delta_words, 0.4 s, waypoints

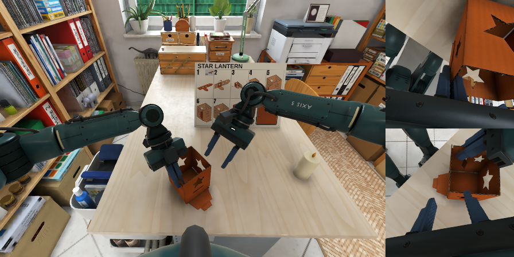R 71 402 329, -44 84 -32, -77 -18 61, 50. L -41 447 276, 36 82 -45, 81 -3 59, 3. Base. Camera 550, 0 66 76, 100 0 0

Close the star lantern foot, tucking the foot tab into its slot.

R right 59 down 1 away 48 tipaway 16 ccw 26 tipleft 18 L left 2 up 31 away 5 tipaway 14 cw 1 tipright 11 close 3 B500500500
